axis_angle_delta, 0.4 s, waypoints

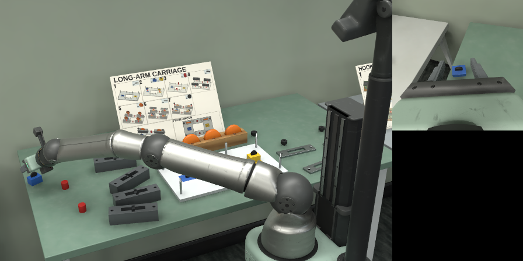R 629 -686 73, 31 -77 -56, -93 -37 0, 62. Base. Camera 704 950 959, -35 -82 -45, -92 40 -3

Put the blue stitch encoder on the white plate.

position: 0.0 0.0 -5.4; rotation: 0.05 -0.06 1.00 0.5
base: 0.0 0.0 0.0
